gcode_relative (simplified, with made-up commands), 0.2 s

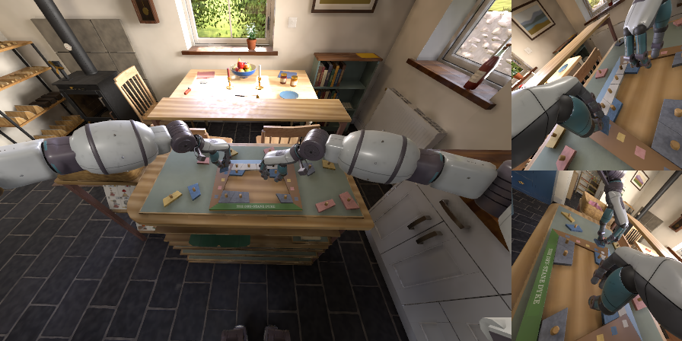R 611 -69 83, 3 5 -100, 45 89 6, 26, tips 21 35 153, 34 81 154, 8 82 154. L 680 152 90, 3 -5 -100, -74 67 -5, 1, tips 22 -48 153, 33 -69 155, 9 -68 154. Base. Head 0 49. Camera 137 0 662, 66 0 -75, 0 -100 0

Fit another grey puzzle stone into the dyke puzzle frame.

T1 G91 G1 X14.9 Y-26.8 Z0.7 A0.4 B-0.4 C-8.7 S26.1
T2 G91 G1 X-1.2 Y-16.3 Z0.0 A0.2 B-0.2 C11.8 S0.0
